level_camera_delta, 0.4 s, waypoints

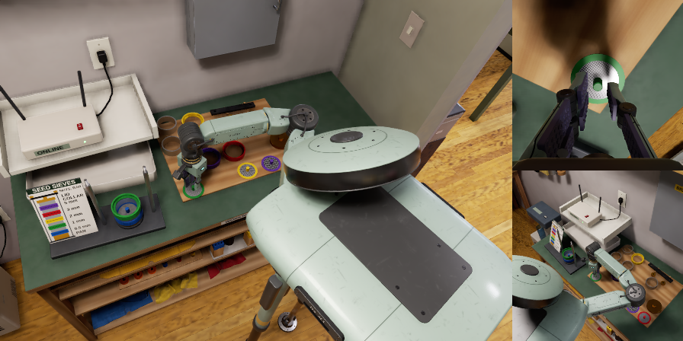R -104 1122 757, 0 100 0, 82 0 -57, 23. Base. Camera 1975, 8 80 59, 99 -11 0

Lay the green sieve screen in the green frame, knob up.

R500514500500499500500 B499500500
